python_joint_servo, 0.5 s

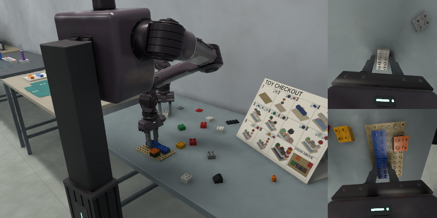R joints 70 -2 -116 93 -66 -21 102, 279 60 30, 0 0 -100, -99 12 0, 30. L joints 77 17 -124 40 -54 18 -22, 602 247 20, 0 0 -100, 57 -82 0, 44. Torso joints 871. Base. Camera -574 -754 658, 70 61 -37, 63 -77 -7
right.servo_j([1.226, -0.038, -2.016, 1.629, -1.160, -0.373, 1.785])
right.gripper.move(0.030)
left.servo_j([1.337, 0.289, -2.156, 0.699, -0.950, 0.312, -0.381])
left.gripper.move(0.044)
torso.move(0.871)
base.move(0.000, 0.000, 0.000)

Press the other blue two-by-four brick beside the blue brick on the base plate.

right.servo_j([1.208, -0.043, -2.028, 1.597, -1.141, -0.377, 1.760])
right.gripper.move(0.000)
left.servo_j([1.335, 0.282, -2.160, 0.686, -0.951, 0.321, -0.385])
